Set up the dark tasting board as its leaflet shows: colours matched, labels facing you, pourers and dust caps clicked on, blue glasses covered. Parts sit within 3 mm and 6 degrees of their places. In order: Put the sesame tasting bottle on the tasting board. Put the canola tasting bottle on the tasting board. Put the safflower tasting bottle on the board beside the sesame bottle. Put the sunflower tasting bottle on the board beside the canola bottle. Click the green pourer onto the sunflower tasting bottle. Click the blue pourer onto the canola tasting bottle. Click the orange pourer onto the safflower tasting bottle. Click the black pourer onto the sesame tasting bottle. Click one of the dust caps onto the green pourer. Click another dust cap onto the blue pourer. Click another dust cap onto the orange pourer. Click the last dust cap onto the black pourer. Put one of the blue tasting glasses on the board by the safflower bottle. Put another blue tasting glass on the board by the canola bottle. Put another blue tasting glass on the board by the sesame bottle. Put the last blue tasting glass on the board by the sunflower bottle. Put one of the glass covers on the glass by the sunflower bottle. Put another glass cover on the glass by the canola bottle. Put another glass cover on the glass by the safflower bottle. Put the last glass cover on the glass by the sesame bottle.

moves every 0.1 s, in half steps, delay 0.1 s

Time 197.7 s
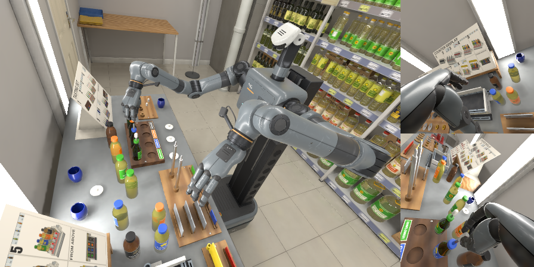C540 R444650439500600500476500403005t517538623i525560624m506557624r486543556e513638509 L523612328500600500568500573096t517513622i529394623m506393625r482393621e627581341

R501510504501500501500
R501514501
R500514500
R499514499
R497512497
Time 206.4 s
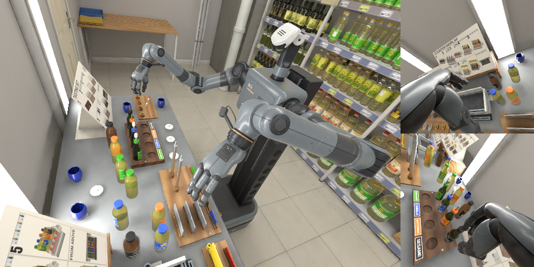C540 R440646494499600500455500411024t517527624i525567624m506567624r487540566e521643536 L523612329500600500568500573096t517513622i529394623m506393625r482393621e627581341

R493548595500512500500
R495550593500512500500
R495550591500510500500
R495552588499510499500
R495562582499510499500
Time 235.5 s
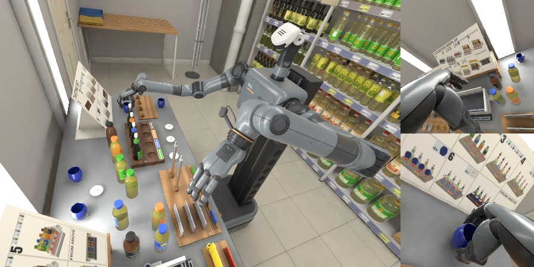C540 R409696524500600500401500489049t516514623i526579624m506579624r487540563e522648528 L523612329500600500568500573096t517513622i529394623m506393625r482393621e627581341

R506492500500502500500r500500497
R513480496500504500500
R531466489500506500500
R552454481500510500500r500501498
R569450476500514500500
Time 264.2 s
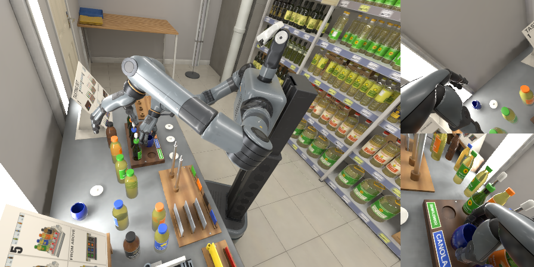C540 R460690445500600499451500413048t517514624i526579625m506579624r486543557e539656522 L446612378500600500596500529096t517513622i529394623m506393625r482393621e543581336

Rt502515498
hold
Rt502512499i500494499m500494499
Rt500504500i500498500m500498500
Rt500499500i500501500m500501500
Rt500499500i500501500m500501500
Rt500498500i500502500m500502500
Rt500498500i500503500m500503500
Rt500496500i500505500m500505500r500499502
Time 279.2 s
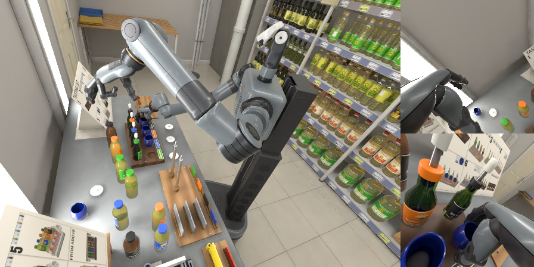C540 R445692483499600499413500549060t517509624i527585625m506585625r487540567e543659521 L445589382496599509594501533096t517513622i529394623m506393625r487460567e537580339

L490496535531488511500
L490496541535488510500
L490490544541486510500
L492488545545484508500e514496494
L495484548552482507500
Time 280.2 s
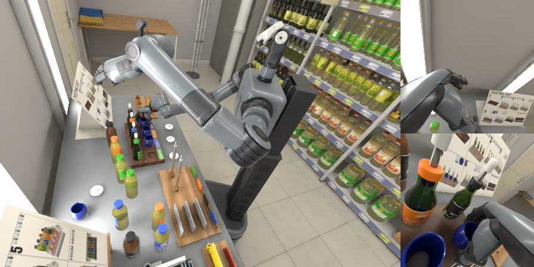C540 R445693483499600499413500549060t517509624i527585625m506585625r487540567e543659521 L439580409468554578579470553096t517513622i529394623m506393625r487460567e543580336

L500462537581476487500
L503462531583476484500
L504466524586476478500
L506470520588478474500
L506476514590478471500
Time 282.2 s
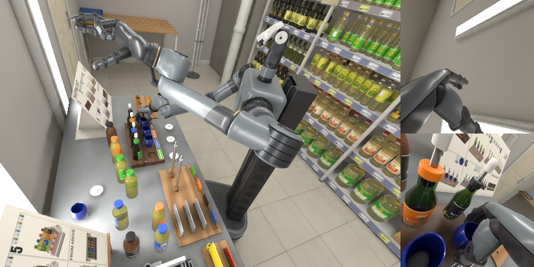C540 R445692483499600499413500549060t517509624i527585625m506585625r487540567e543659521 L437550370424512436556561445096t517513622i529394623m506393625r487460567e559574334

L519552407571456480500
L515558431555466473500
L508560452544478467500
L503558472537490463500
L500554489532500462500
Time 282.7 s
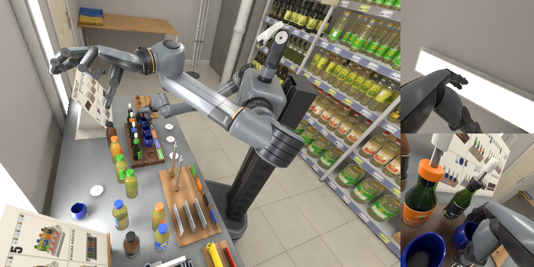C540 R445692483499600499413500549060t517509624i527585625m506585625r487540567e543659521 L443566347457565438579561509096t517513622i529394623m506393625r487460567e559574334

L500550500530508465500
L501544510528512469500
L504540516528514472500
L504534521528514474500
L506528525525516477500
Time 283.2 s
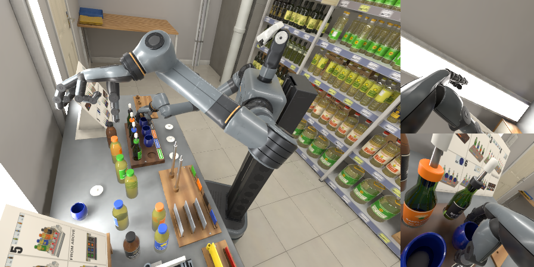C540 R445692483499600499413500549060t517509624i527585625m506585625r487540567e543659521 L444581348479590462594529516096t517513622i529394623m506393625r487460567e555575334

L507524527524516479500
L509520528523516483500
L509516528521516484500
L509510525518514487500
L509508525516512490500
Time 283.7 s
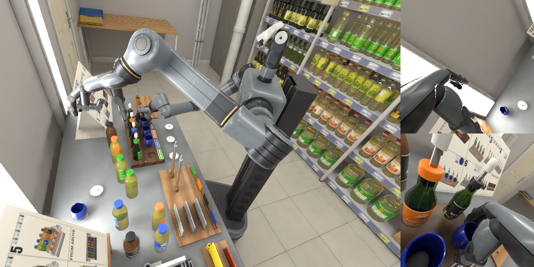C540 R445692483499600499413500549060t517509624i527585625m506585625r487540567e543659521 L446588357493599487600507504096t517513622i529394623m506393625r487460567e553576334

L507506521514512491500
L507504518513510493500
L504502516508508494500
L503500511507506496500
L501500507
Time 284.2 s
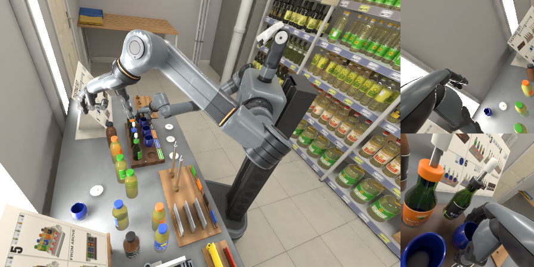C540 R445692483499600499413500549060t517509624i527585625m506585625r487540567e543659521 L448589362499600498600501496096t517513622i529394623m506393625r487460567e552576334

hold
L501500501
hold
hold
R500498500
R500492500
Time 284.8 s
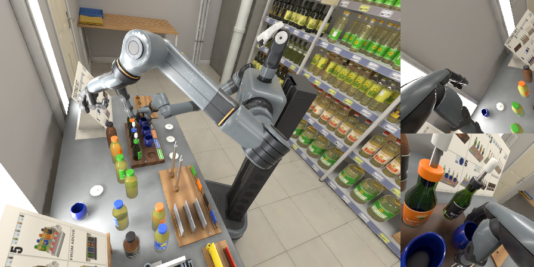C540 R445692483499600499413500549060t517509624i527585625m506585625r487540567e543659521 L448589363500600500600500495096t517513622i529394623m506393625r487460567e552576334

R500482500
R500468500
R500456500
R500442500
R501430504
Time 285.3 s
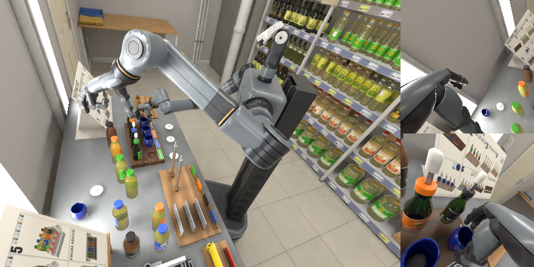C540 R445685483499600499413500549060t517509624i527585625m506585625r487540567e541658521 L448589363500600500600500495096t517513622i529394623m506393625r487460567e552576334

R507424516
R511418531500498500500e487484524
R517416545499496499500
R519414555499494499500
R520414556501494499500
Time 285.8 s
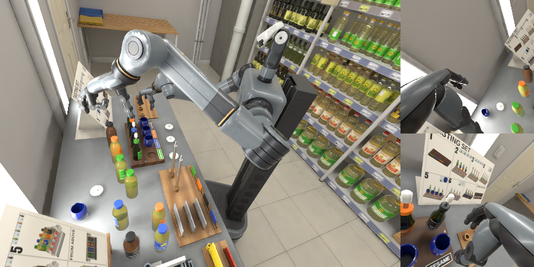C540 R448663491499600498412500547060t517509624i527585625m506585625r487540567e538655525 L448589363500600500600500495096t517513622i529394623m506393625r487460567e552577334

R520414556501494499500
R521418564501494499500
R526422571501494499500
R527428575501494499500 L501500501
R527430578500492500500e500476542
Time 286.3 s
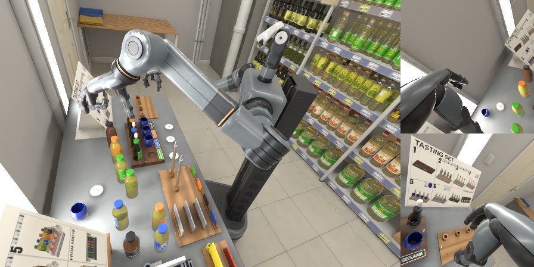C540 R454641509500600499409500542060t517509624i527585625m506585625r487540567e537650533 L448589363500600500600500495096t517513622i529394623m506393625r487460567e552577334

R527430578500492500500
R527430578501492499500
R527432578501492499500e506460557
R527434581500494500500e516446578
R529434582500494500500e521444575
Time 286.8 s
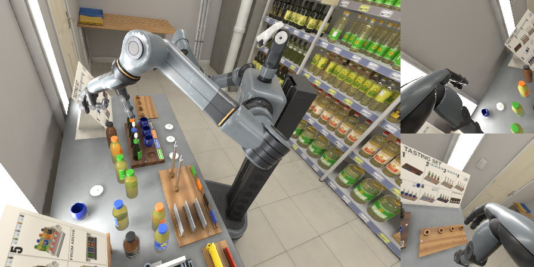C540 R462621532500600499406500534060t517509624i527585625m506585625r487540567e539640550 L448589363500600500600500495096t517513622i529394623m506393625r487460567e552576334

R530436583500492500500e523446565
R530442583501492499500e537446568
R530452586501492499500e553442572
R531466588499492499500e570444572
R531482585497492500500e578452563
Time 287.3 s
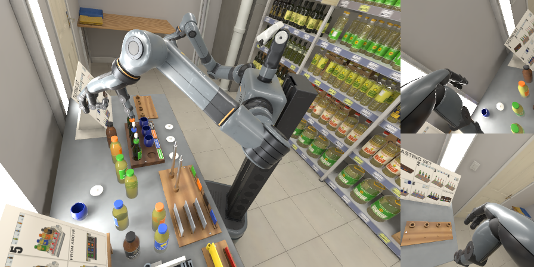C540 R470607555501600500404501527060t517509624i527585625m506585625r487540567e551625569 L448589363500600500600500495096t517513622i529394623m506393625r487460567e552576334

R524502569499494501500e571468545
R517518548500496500500e560486528
R509530525e540502514
R503530508e521512504
R499520501
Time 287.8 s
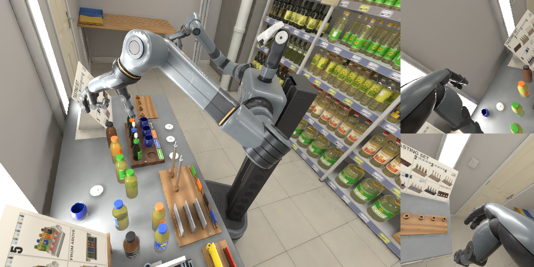C540 R474611566501600499403501523060t517509624i527585625m506585625r487540567e563621576 L449589363500600500600500495096t517513622i529394623m506393625r487460567e552576334

hold
hold
hold
R501504499 L500504500
R501516499e501516501 L500516500e501512501
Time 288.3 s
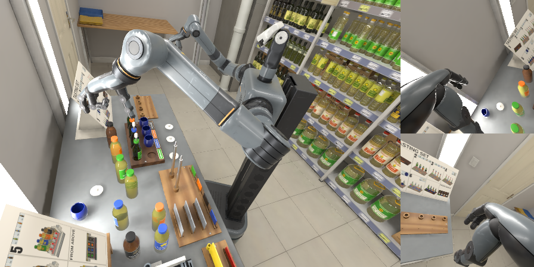C540 R474612566501600500403501524060t517509624i527585625m506585625r487540567e565622576 L448589363500600500600500495096t517513622i529394623m506393625r487460567e552576334

R500532500e500534500 L500534500e501532501
R499546501e500546500 L500544500e501544499
R499552501e504548499 L499554499e504542499
R500548500e506546500 L500548500e504538499
R501540499e503540500 L503538500e500538500
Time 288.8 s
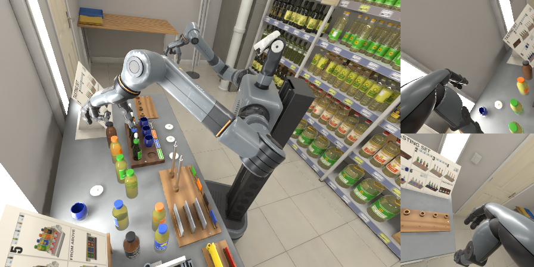C540 R474623567501600500403501524060t517509624i527585625m506585625r487540567e565631576 L448600363500600500600500495096t517513622i529394623m506393625r487460567e553584334

R501536499e500538500 L503534500e500538500
R500530500e499534501 L500532500e496538501
R500518500e496524501 L499518501e493532501
R500506500 L500506500
hold
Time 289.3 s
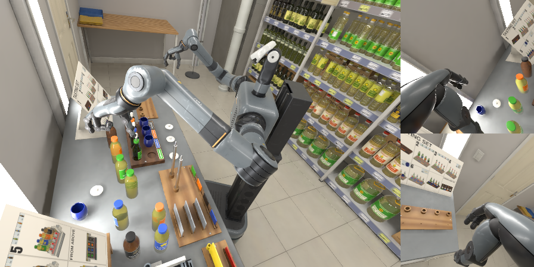C540 R474631566501600499403501524060t517509624i527585625m506585625r487540567e565640576 L448608363500600500600500495096t517513622i529394623m506393625r487460567e552594334

hold
hold
hold
B500500506
B500500520
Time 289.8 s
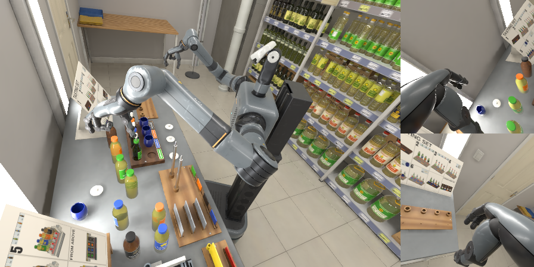C540 R474631566501600500403501524060t517509624i527585625m506585625r487540567e565640576 L448608363500600500600500495096t517513622i529394623m506393625r487460567e552594334

R499500499 L500500497 B500500540
L501500493 B500500554
R499498493501498501500 B500500559
B500500551
R501500501500500500500 B500500536
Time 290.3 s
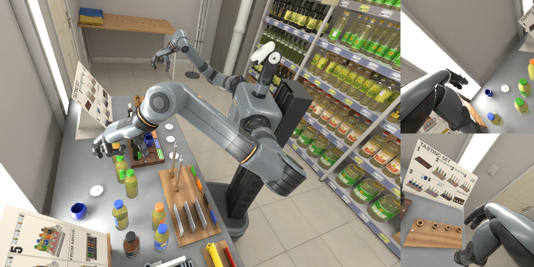C540 R455630541500600500400500505060t517509624i527585625m506585625r487540567e543641568 L467608336500600500599500513096t517513622i529394623m506393625r487460567e574594328

B500500516
R501502507 L497498508
hold
R500500503
hold
